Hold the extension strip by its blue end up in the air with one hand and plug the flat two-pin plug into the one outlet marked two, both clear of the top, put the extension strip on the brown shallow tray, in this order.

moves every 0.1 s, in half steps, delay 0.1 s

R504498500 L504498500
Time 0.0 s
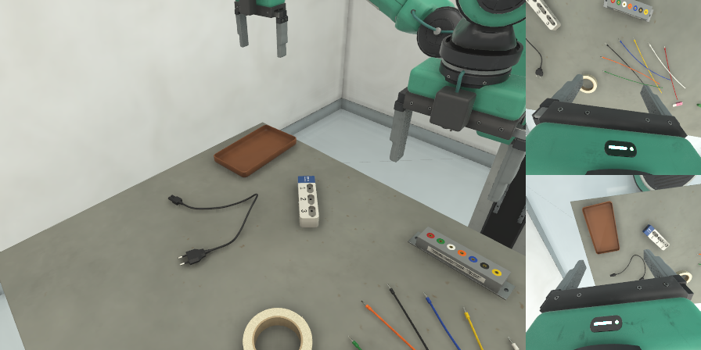C537 R494575463501600501572500430110e544533541 L550573341500600500572500431110e637533310

hold
R502504502
R500516504498500500500
R498528504496500500500
R496540504494498498500
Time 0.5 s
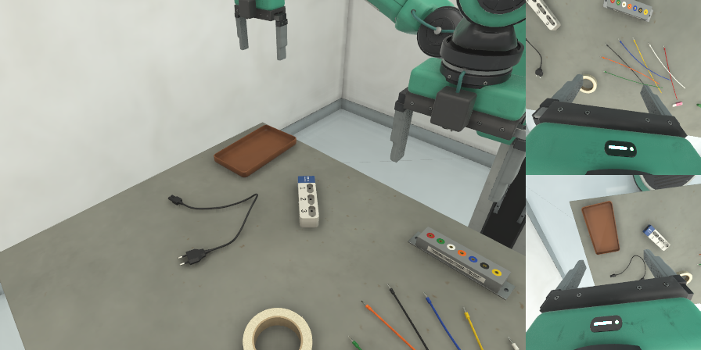C537 R494577463501600500572499430110e543534541 L551573340500600500572500431110e637533310

R494552502492498498500e487550513
R496562494492496498500e483562513
R499570484492494498500e478566507
R503576474490492498500e474574501
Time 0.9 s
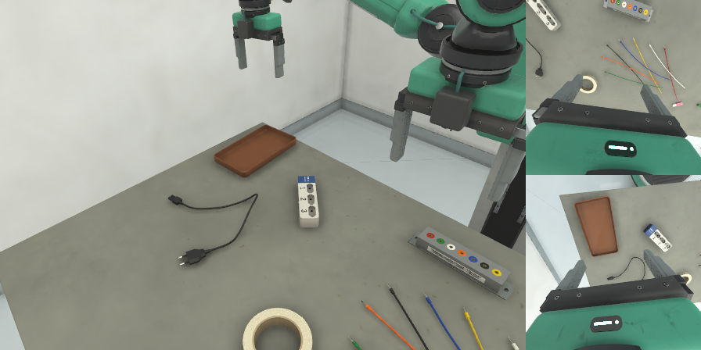C537 R492590463502600494573494432110e542544544 L550573341500600500572500431110e637533310

R506580462490488498500e470576495
R511582447490484500500e463576484
R519580433490480500500e457580474
R524574421490478502500e454576468
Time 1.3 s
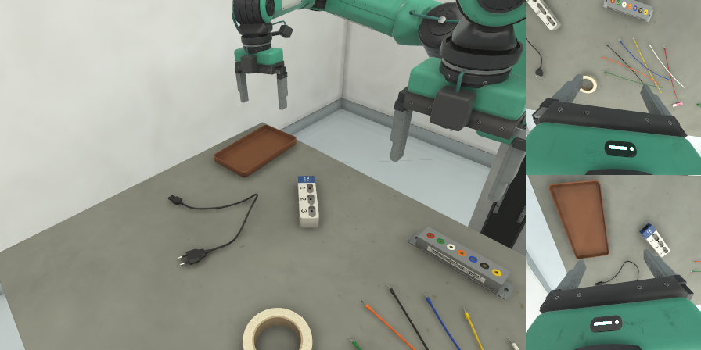C537 R494608453504599487580489441110e536559544 L550573341500600500572500431110e637533310

R530566412490476504500
R535560406490472506500
R541550404490470506500e453548444 Le496502502
R543540406492470508500e453532438
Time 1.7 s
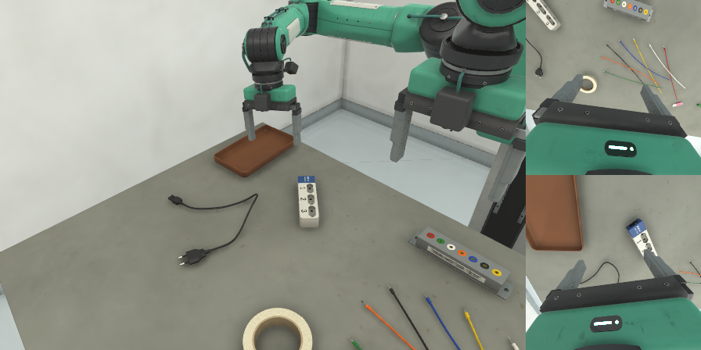C537 R500622434505598481590487458110e526574535 L550573340500600500572500431110e638533310

R547530402491468512500e455524436
R550526409493470512500e459516438
R545520428494474510500e467508446
R541512438496476510500e469500447
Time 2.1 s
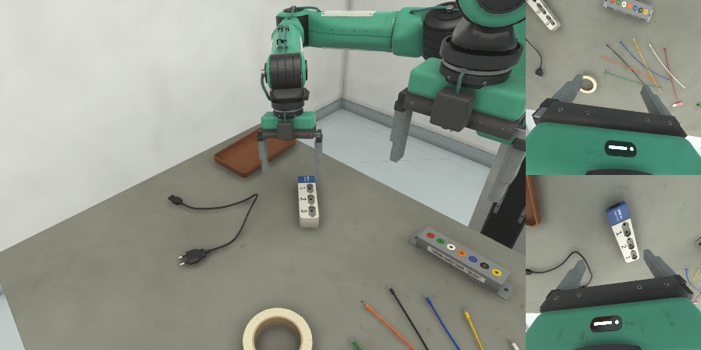C537 R509629415502597477597493479110e518579523 L550573340500600500572500431110e637533310

R536508450496480508500e476498455
R528504461496484508500e482500465
R523502473498488506500e487498471
R515500483498492504500e491494480
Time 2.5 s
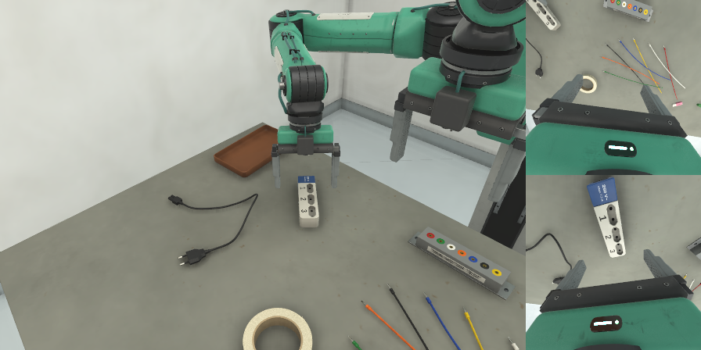C537 R516631405499597474600499493110e512579513 L550573340500600500572500431110e637533310

R508500492
R504498498
R502498500500500500500
hold
hold
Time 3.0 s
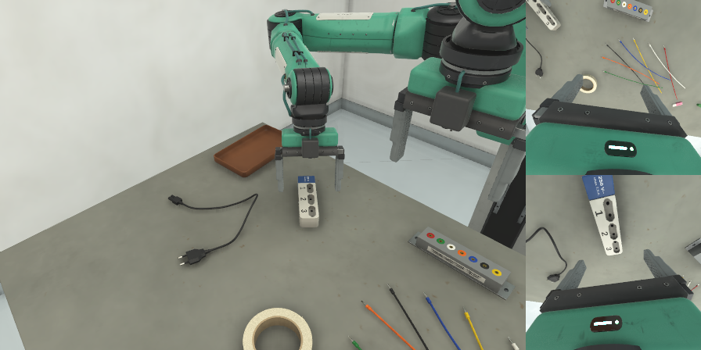C537 R517631404499597474600500496110e511578511 L550573341500600500572500431110e637533310

hold
R504496500
R506494502
hold
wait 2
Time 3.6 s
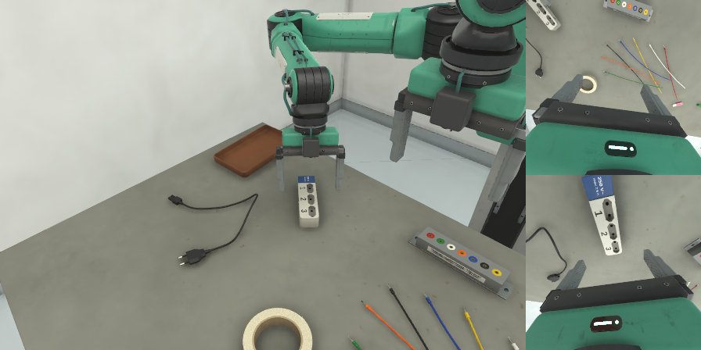C537 R517631404499597474600500496110e511578511 L550573340500600500572500431110e637533310

R502508500500500500484
R502518500500500500460
R502534500500498500460
R500544500500498502476
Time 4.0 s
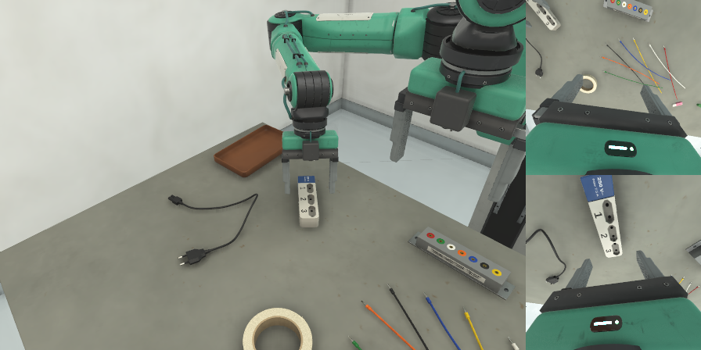C537 R517634404499597474600500496073e511579511 L550573340500600500572500431110e637533310

R500548496
R502546492
R502540490
R502536490
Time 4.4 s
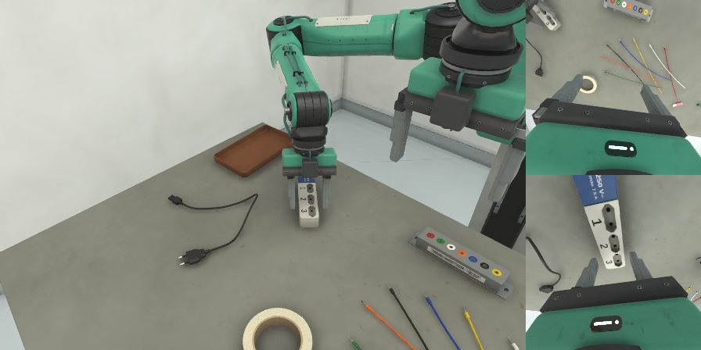C537 R517644403499597474600500497060e511582510 L550573340500600500572500431110e637533310

R502526492
R504516496
R502506498
hold
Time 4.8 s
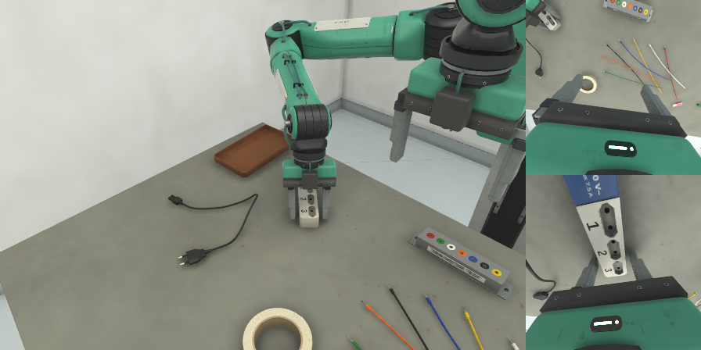C537 R517650401499597474600500497060e511584508 L550573340500600500572500431110e637533310

hold
R504498500500500500460
R504498500500500500460
R502498500500500500460
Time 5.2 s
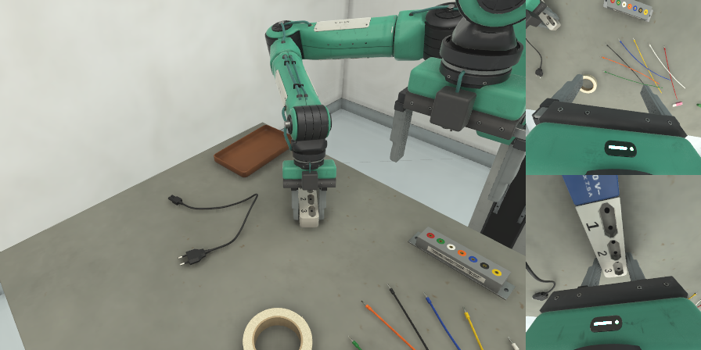C537 R517650401499597474600500497042e511584508 L550573340500600500572500431110e637533310

R502498500500500500490
R502498500500500500490
R502498500500500500490
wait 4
R504486500 L502500504500500502500
R504470500 L498504508500498504500
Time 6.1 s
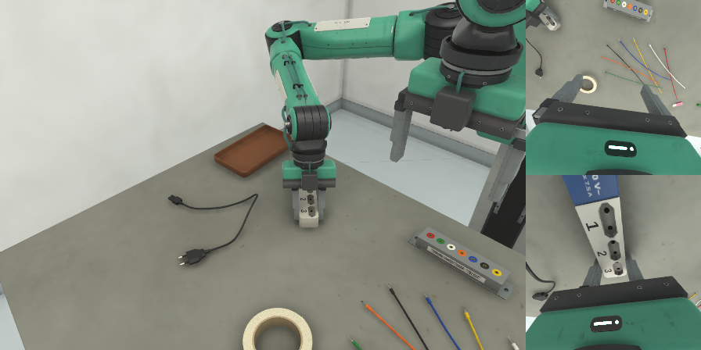C537 R517650401499597474600500497042e511584507 L550573341500600500572500431110e637533310

R502448502500502500500 L497508514502496508500
R502436502502504498500 L495510520504494510500
R500440500504508496500 L493512524505492512500
R496454498504516494500e493482486 L489516527503492514495
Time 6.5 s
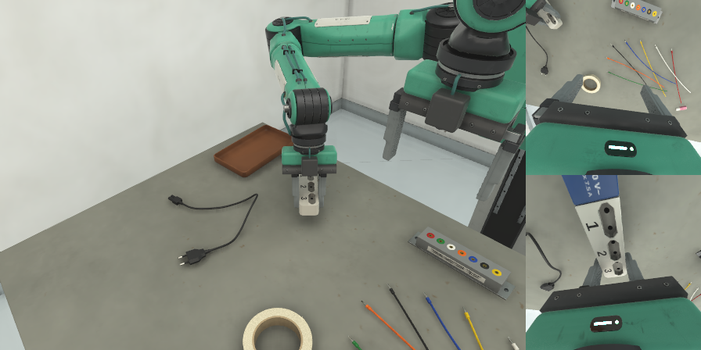C537 R517639401500597475600499494042e511582508 L549575344494600502574505433110e638534309

R492472496506524492500e493490484 L489518531503492516500
R488486497508530490500e493500480 L490518533505492516492
R488494497509532488500e491498478 L487516531505490516500
R488496497509534488500 L487520531505490516490
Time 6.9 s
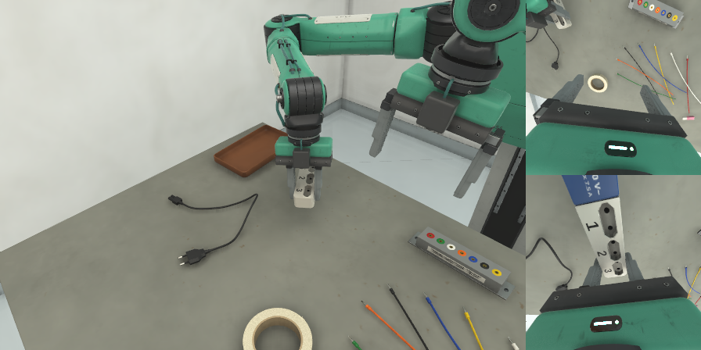C537 R514634401502598479597493476042e509580506 L546579350483599503577515438102e638536308

R488494497507534488500 L488516533505492518500
R490494496507534488500 L490516533507492518497
R490494496507532488500 L490518533505490516500e496506496
R488494495509532488500 L488518533505490516496e494504498
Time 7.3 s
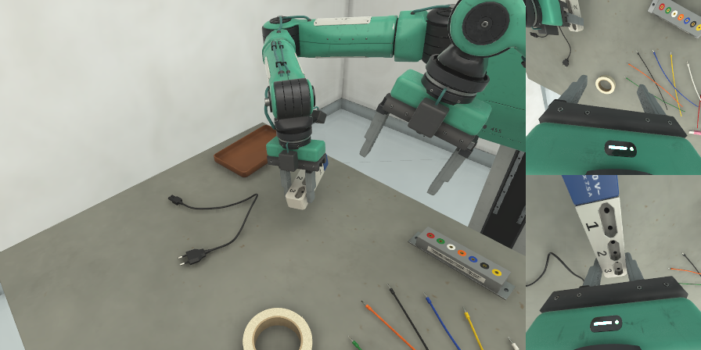C537 R511634400507598484586486452042e508580502 L542584357471596506579527445096e638539307

R488496497509534488500 L488518533505492516500
R490496496507534488500 L487520531505492516497
R490494496507532488500 L487516531505490518500
R490494496507532488500 L490516533505490518497
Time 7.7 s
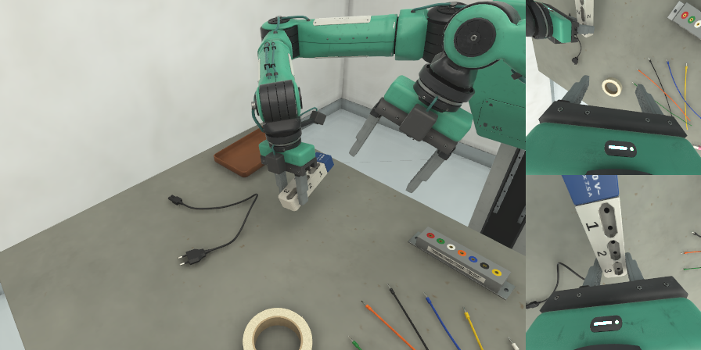C537 R508633399512598487570482431042e507579499 L539588364460591506579538451089e637540307

R490494494507534488500 L490516533505492516500
R490494494509534488500 L488518533505492516497
R490494496509532486500 L487518531505490516500
R488494497507532486500 L489518531505490516496
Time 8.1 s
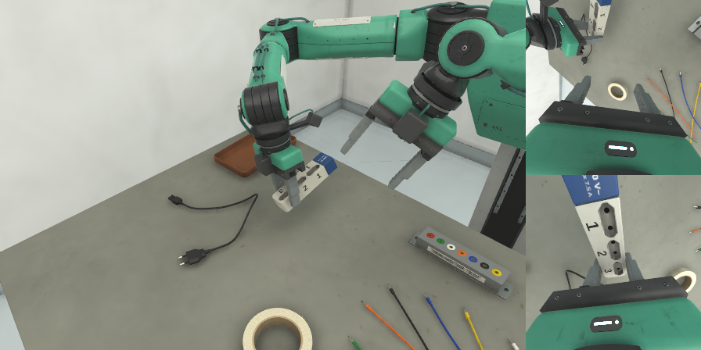C537 R506633398518598490552482417042e506579496 L536591370450586506577547457083e635542308

R488494495507534488500 L490516533505492516500
R490494494507534488500 L488516533505492518497
R490494494507534488500 L487516531505490518500
R490494494507532488500 L489516531505490516497
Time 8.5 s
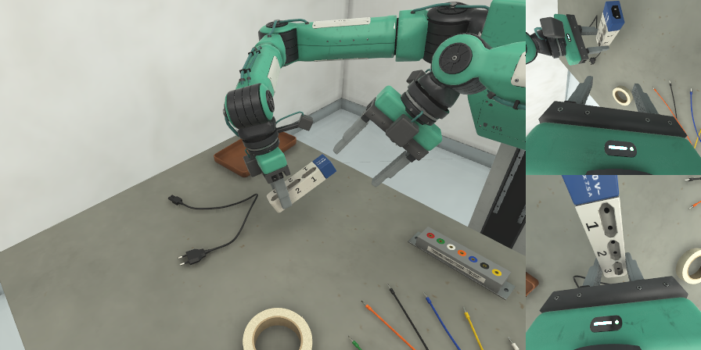C537 R502632397526596490525483405042e506580494 L532596377438579505573559465076e632544309

R490492494509532488500 L489516531505492516500
R490492494509534488500 L489516531505492516497
R488492493507534488500 L489516531505490516500
R490494492507532488500 L489516531505490518497e477520515
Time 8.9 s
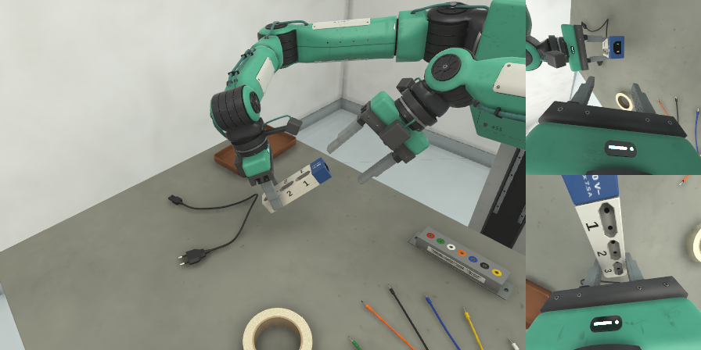C537 R499631395532594489499489401042e505580492 L529600384430571503567568472070e628548311

R490494494507530488500 L489514529505492516500e477524515
R492494494508528490500 L491512526503492514500
R494494496504522492500 L495510518503494512500
R498496498502514494500 L497506512502496508500
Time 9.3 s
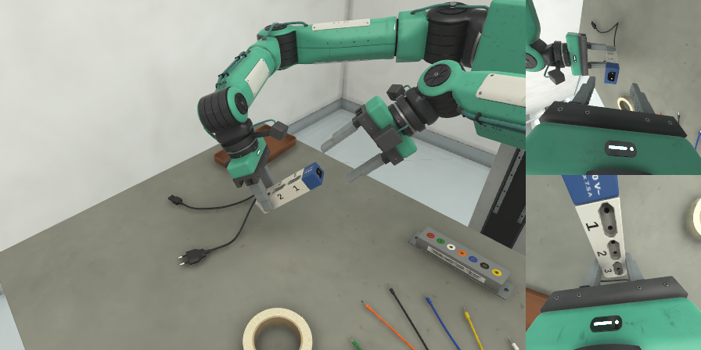C537 R497631394537592486476495403042e505581491 L526603390422563500561576478067e623552315

R500496500502508498500 L500500504
L502498502
hold
hold
hold
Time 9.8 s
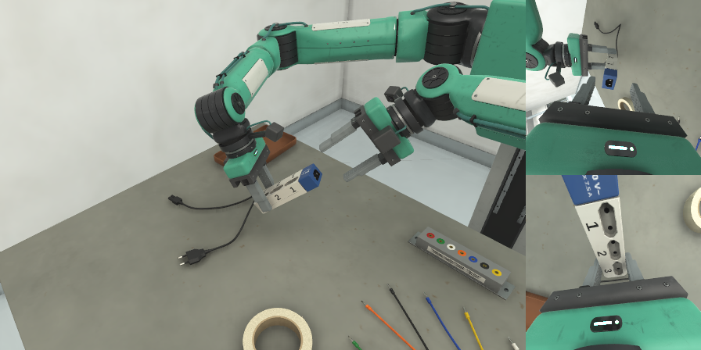C537 R496630394538591485471496404042e505581491 L526604391421561500560577479067e621555316

hold
L506496500
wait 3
L490504500500500500492
L476510499500502500484
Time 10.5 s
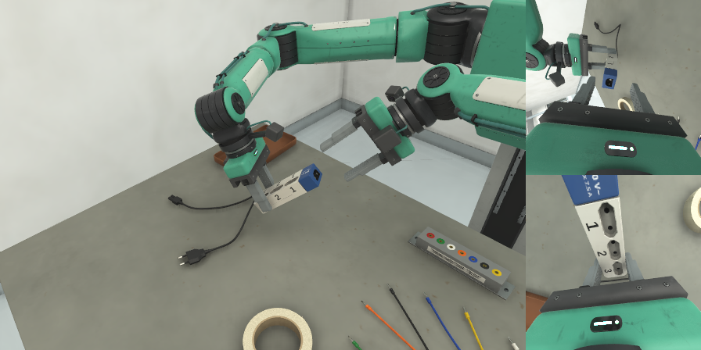C537 R496630394538591485471496404042e505581491 L526604391421561500560577479067e621554316

L462520500
L452526500500502500500
L452530500
L460528500500502502500
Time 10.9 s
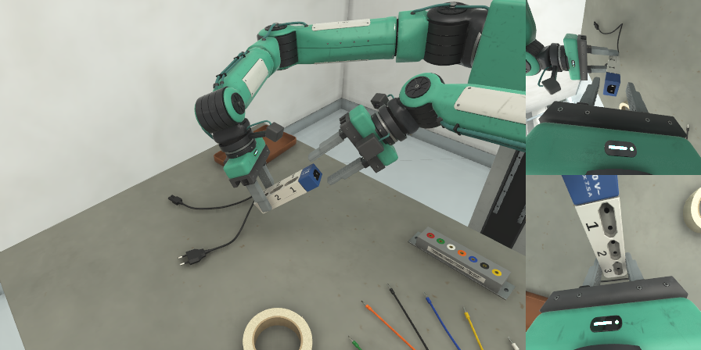C537 R496630394538591485471496404042e505581491 L518608391421562501560577479051e618558319

L472522499
L482514501
L492506500
hold
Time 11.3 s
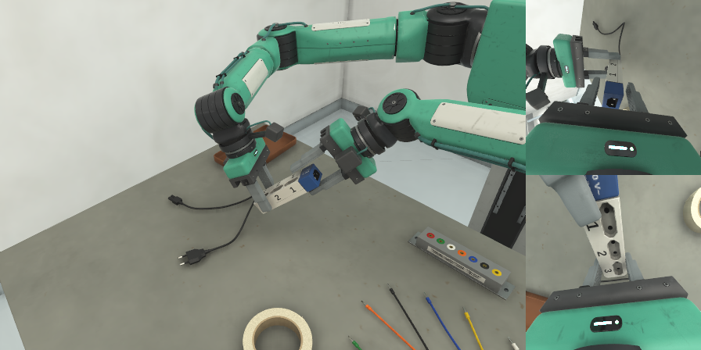C537 R496630394538591485472496404042e505581491 L511613391421561501559577478051e615562322

hold
L504496500500500500460
L504496500500500500460
L502496500500500500460
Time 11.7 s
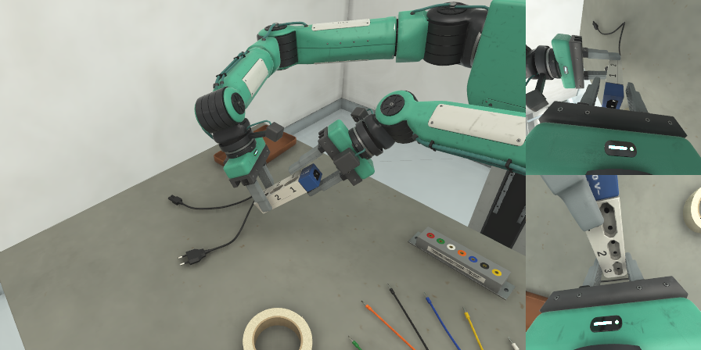C537 R496630394538591485471496404042e505581491 L510614391421561501559577478040e615563322

hold
hold
L504498502
hold
hold
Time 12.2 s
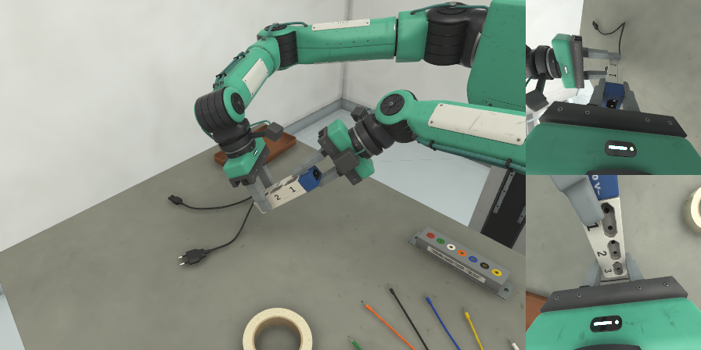C537 R496630394538591485472496404042e505581491 L510614391421561501560577478030e614562322

hold
R502498500500500500521
hold
hold
hold
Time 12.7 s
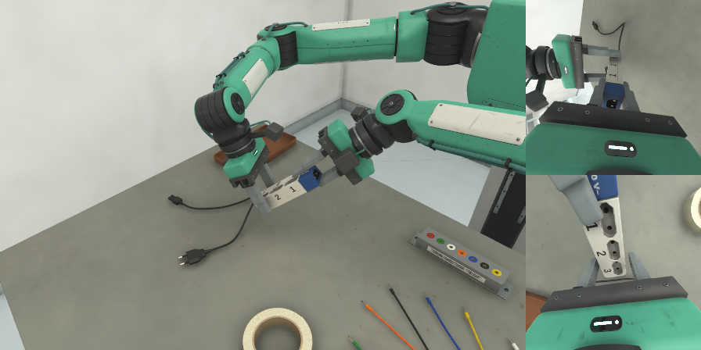C537 R496631394538591485472496404063e505581491 L510614391421561501560577478030e614562322

R500490500
R496480502
R490464506
R480448509 L502498500502500500500
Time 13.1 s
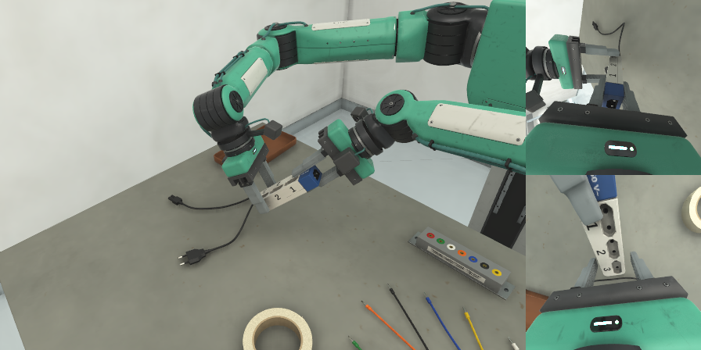C537 R495629394538591485472496404063e505580490 L510614391421561501560577478030e614562322

R474446505500496502500 L502498498506502498500
R472460499500490506500 L502498498512504493500
R470482491500484510500e495484472 L502500496517506487500
R467502486501480514500 L502502496523508483500
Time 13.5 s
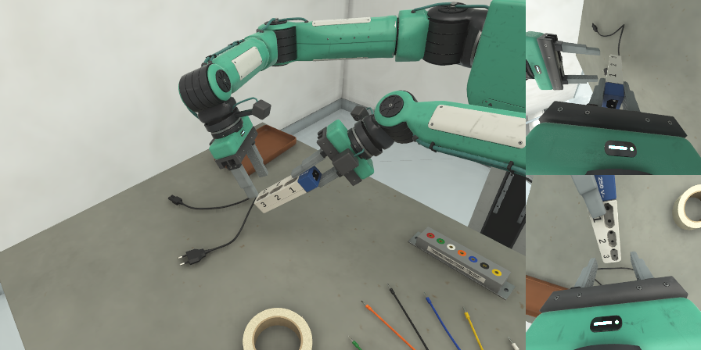C537 R490619395537592486475496403063e504577489 L510614391423563505561577481030e615563321

R467514482501478516500 L502502496529508481500e509508488
R469518479501478516500 L502502498531510480500
R467518482501478516500 L502500498529510481500
R467520482501476516500 L502500498529510483500
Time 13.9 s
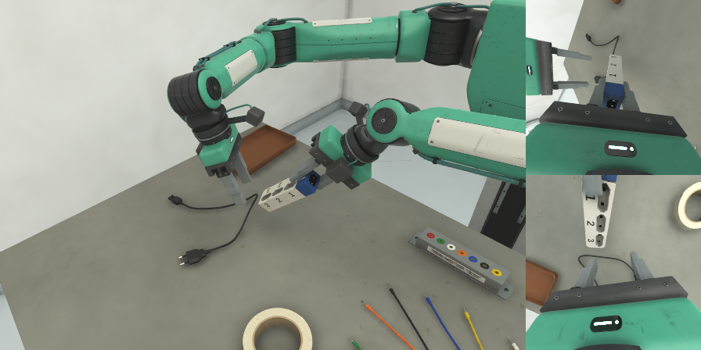C537 R482622391529595492491494401063e503576481 L510615390433571523571570491030e617564318

R467520482501476516500 L502498498531510482500
R467520480501478516500 L502498496531510480500
R467518478501478516500 L502498496529508481500
R467518480499476516500 L502498498529508481500
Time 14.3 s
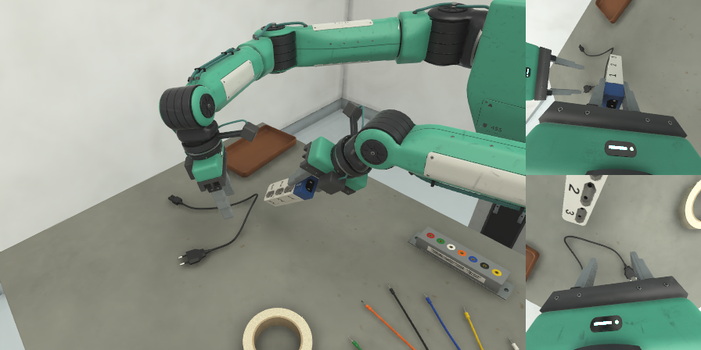C537 R474627387520598497509495401063e503576474 L509615389446572544580560500030e619573316

R467516480499476516500 L502498498529510481500
R467516482501478516500 L502496498529510481500
R469516479501478516500 L502496498529510481500
R469516479501478514500 L504496496529510483500
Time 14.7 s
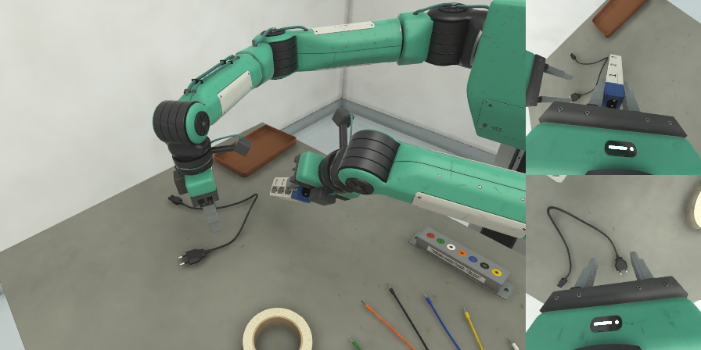C537 R467631383509600499527497404063e503577467 L509615389460568562588546506030e617584319

R475512483501482512500 L504496498523508485500
R483508489498488510500 L504496500515504489500
R494502494498494506500 L502494500510502496500
hold
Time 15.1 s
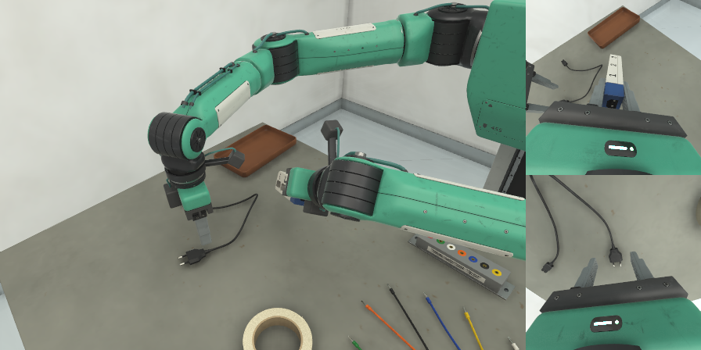C537 R461634379501600500539500408063e503578463 L509615388472560575593535508030e615590323

hold
R502498500 L504498500
hold
R502504500500500500494
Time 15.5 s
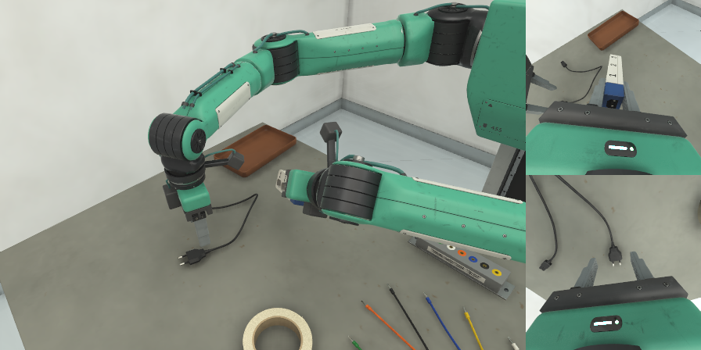C537 R460635379500600500540500408063e503578462 L509615388472558576594534508030e615590323

R504514502e500502490 L504498500500500500500
R504530502500500500490
R504544502
R504552500
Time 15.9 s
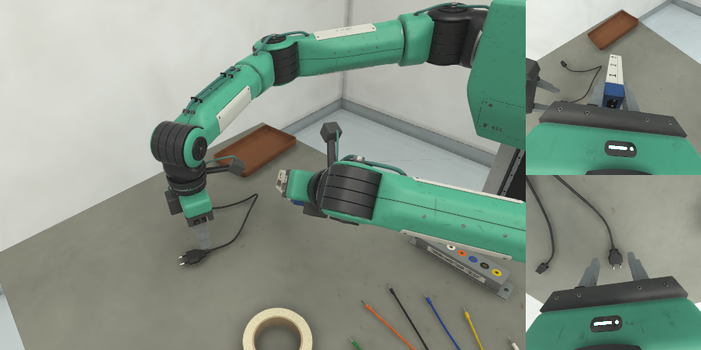C537 R460638379500600500540500408053e503579462 L509615388472559576594534508030e615590323

R504550500 L502496500
R504540500
R504528500
R502514500
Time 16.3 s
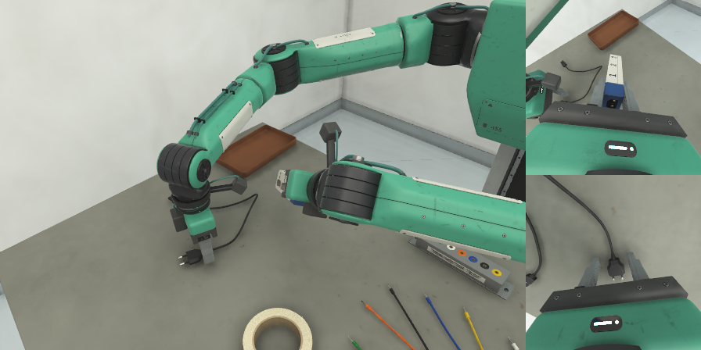C537 R461650379501600500540500408053e504584462 L509615388472559576594534508030e615590323

hold
hold
R504496500500498502460
R504498500500500502460
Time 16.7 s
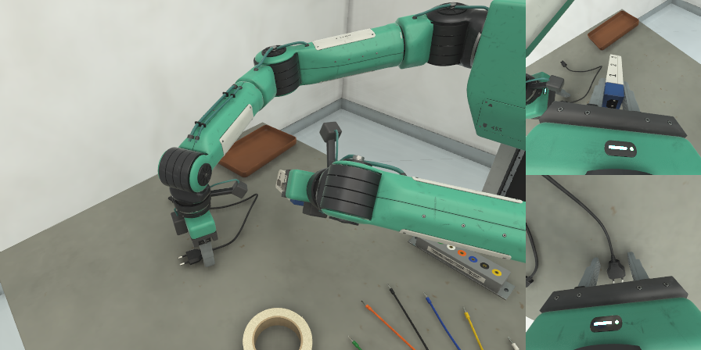C537 R461651379500600500540500408053e504585461 L509615388472559576594534508030e615590323

R502498502500500500460
R502496502500500500471
hold
R504496500500500500500
hold
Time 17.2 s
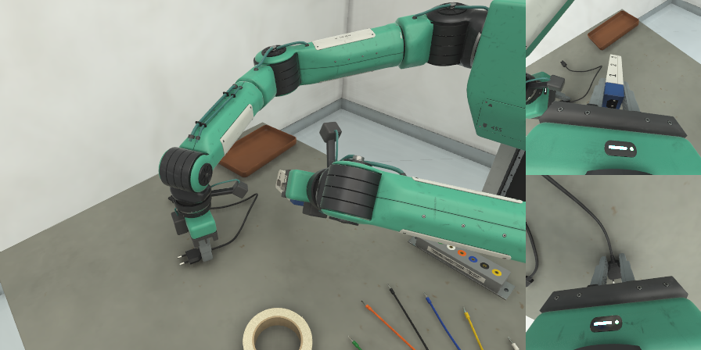C537 R461651379500600500541500409022e504585462 L509615388472559576594534508030e615590323

hold
R502484500
R504468500
R504448502500496502500e498478498
R504440504502492502500e498472496
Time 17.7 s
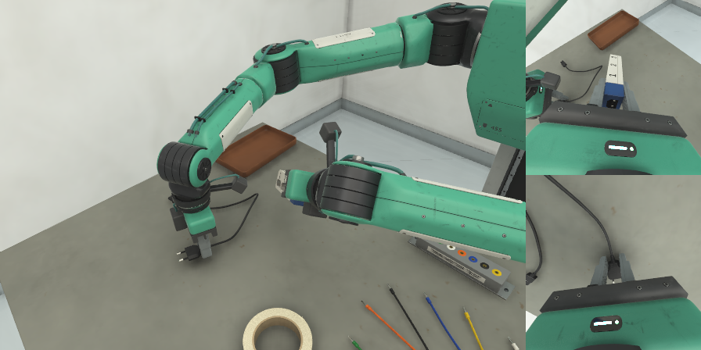C537 R461647379500600500541500409023e504584462 L509615388472559576594534508030e615590323

R506444506502484504500e498472502
R508462508502476508500e498486506
R508476510504468510500e498488506
R510482509504464510500e498492506
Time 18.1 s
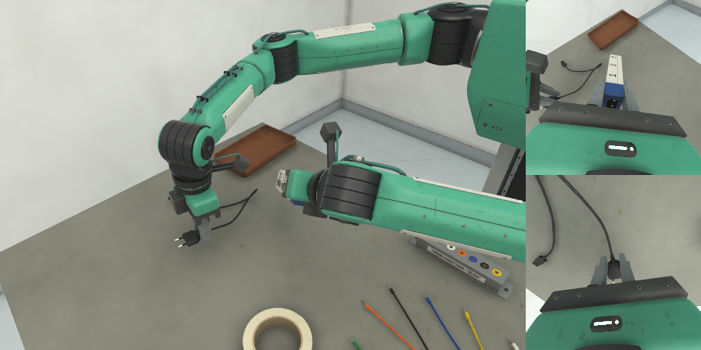C537 R461638380496600501553503415022e503578464 L509615388472559576594534508030e615590323

R510484509504462510500e498492510
R508484510504462510500e501494514
R510486509504464510500
R510484509505464512500
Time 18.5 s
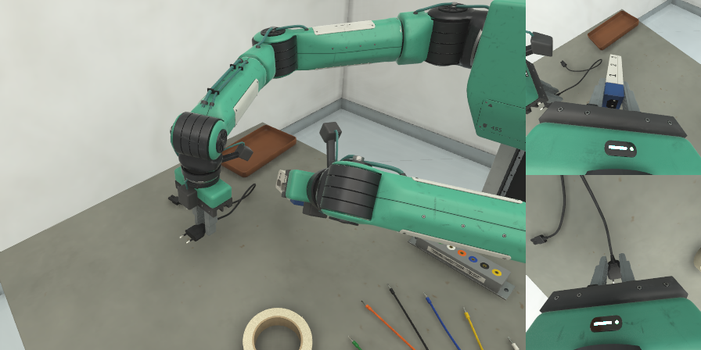C537 R463635382488599502574510434022e503576468 L509615388472559576594534508030e615590323

R511488511505464512500
R508484510504464510500
R508484508504462510500
R510484508504462510500
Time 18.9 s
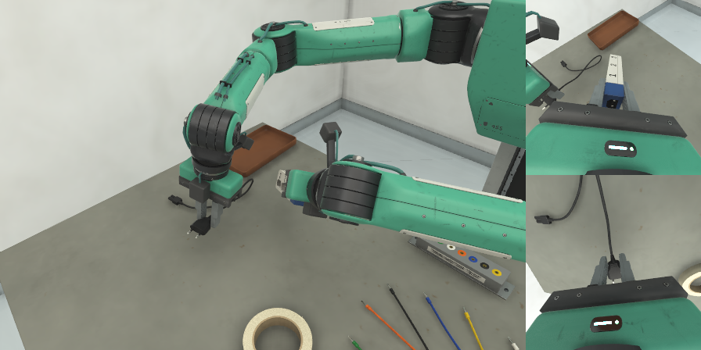C537 R464632384480598501588518457022e503575473 L509615388472559576594534508030e615590323

R510486508505464512500
R510486509505464512500
R510484508504462510500e501490522
R510484508502462510500e501490520
